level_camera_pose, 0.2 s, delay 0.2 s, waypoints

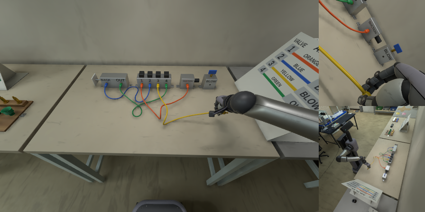R 270 448 363, 15 99 5, 2 -5 100, 9, tips 13 26 105, 19 45 105, 6 49 106, -9 35 50. Base. Head 0 49. Camera 1386, 0 75 66, 100 0 0
R567612341515599505502495600009t500500500i500500500m500500500r500500500 B500500500 E500500

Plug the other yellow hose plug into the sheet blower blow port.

R567612341515599505502495600000t500506498i500498499m500495498r500501499 B505381600
